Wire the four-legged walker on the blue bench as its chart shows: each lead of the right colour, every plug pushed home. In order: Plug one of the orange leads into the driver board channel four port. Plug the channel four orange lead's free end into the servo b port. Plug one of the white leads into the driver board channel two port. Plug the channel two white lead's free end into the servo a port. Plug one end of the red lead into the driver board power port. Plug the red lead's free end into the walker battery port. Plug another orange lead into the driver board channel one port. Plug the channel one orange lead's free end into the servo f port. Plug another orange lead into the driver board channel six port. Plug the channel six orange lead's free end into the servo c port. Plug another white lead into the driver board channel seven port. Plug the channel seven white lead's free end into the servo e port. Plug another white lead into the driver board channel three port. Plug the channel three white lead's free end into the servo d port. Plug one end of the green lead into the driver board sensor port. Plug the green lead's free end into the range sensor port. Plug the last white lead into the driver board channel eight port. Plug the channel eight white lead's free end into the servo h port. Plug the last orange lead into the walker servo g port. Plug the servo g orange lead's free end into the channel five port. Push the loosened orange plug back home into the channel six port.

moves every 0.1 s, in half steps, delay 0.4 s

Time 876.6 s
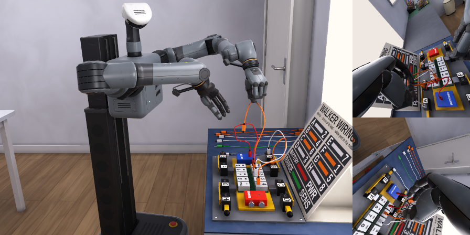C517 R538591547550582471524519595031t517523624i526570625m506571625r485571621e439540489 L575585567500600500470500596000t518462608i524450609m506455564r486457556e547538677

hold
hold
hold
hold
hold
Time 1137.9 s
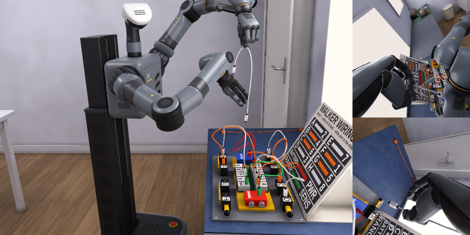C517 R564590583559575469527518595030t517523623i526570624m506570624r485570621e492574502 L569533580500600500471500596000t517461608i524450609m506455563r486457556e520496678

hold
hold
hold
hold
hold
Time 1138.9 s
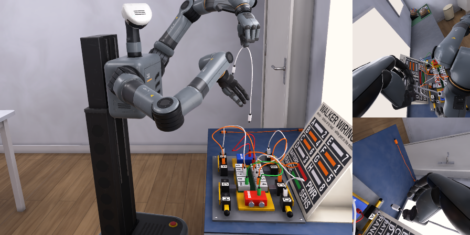C517 R564590583559575469527518595030t517523623i526570624m506570624r485570621e491574502 L569533580500600500471500596000t517461608i524450609m506455563r486457556e519496678

hold
hold
R512518494500508502500t500499500i500501500m500501500r500501500
R526536487500518504500i500500501
R533546483502522504500
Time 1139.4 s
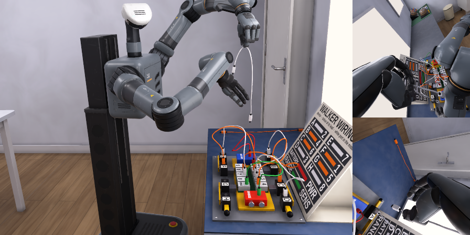C517 R564590583559575469527518595030t517523623i526570624m506570624r485570621e491574502 L569533580500600500471500596000t517461608i524450609m506455563r486457556e519496678

R533546483502522502500i500499500
R528540487500518502500
R520528491500514502500t500501500
R510516496
hold
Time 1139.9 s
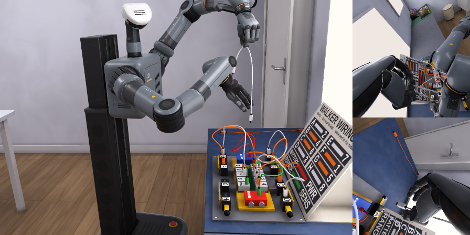C517 R569597581554576464536518591032t517523623i526571625m506571624r485571621e492576503 L569533580500600500471500596000t517461607i524450609m506455563r486457556e519496678

hold
hold
R502498500500502498500t500504500i500495500m500496500r500496500
R502498500500502496500 L500500500
Ri500495500m500496500r500496500
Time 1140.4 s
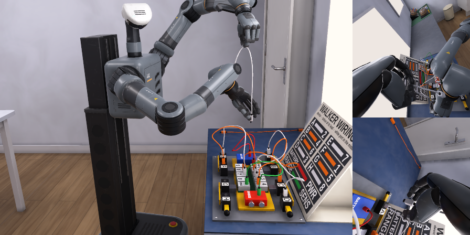C517 R573604578549577459545518587030t517523623i526570625m506571624r485571621e493579505 L569533580500600500471500596000t517461607i524450609m506455563r486457556e519496678

R500500500t500503500i500495500m500496500r500496500
Ri500495500m500496500r500496500
Rt500503500i500495500m500496500r500496500
Rt500503500i499495500m500496500r500496500
Rt500503500i499495500m500496500r500496500
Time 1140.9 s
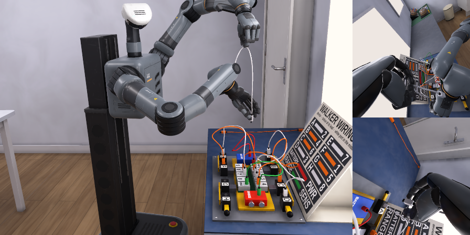C517 R573603578550576458547517587022t517527623i525565625m506567624r486567621e493579505 L569533580500600500471500596000t517461607i524450609m506455563r486457556e519496678

Rt500503501i499494500m500496501r500496500
Rt500504500i499494499m500496500r500496500
Rt500499500i500499499m500495500r500496500
Rt500502499i500498499m500499499r500495500
Rt501515496i499492497m500497498r501493500
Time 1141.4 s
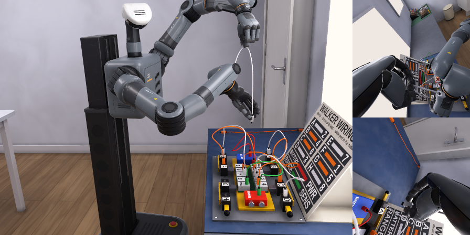C517 R574603578550576458547517587012t517531623i524558625m506560624r486560621e493579505 L569533580500600500471500596000t517461607i524450609m506455563r486457556e519496678

Rt502526491i499485495m500495497r500496500
Rt504531486i499482492m500491496r500496500
Rt503525488i499487494m500488494
Rt501516494i499492496m500488495
Rt501513495i499493497
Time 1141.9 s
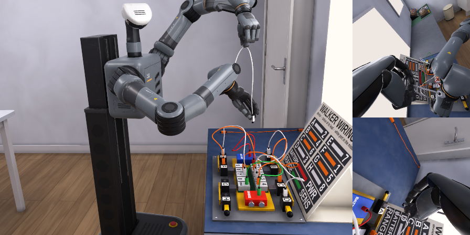C517 R574603578550576458546517587002t517536623i524552624m506558624r487552621e493579505 L569533580500600500471500596000t517461608i524450609m506455563r486457556e519496678

Rt502514495i499492497r500499500
hold
Rt501508498i500496498m500494498
Rt500501499i500500499m500501500r500501500
Rt500500499i500503500m500502500r500502500
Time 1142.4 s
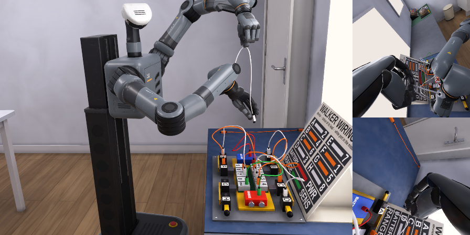C517 R574603578550576458546517587000t517539622i524548623m506559625r487550621e493579505 L569533580500600500471500596000t517461608i524450609m506455563r486457556e519496678

Rt500499500i500503501m500502500r500503500
Rt500498500i500504501m500502500r500503500
Rt500497500i500504500m500503499r500504500
Rt500490500i501514501m500508499r499511500
Rt500488501i502518501m500509499r499516500
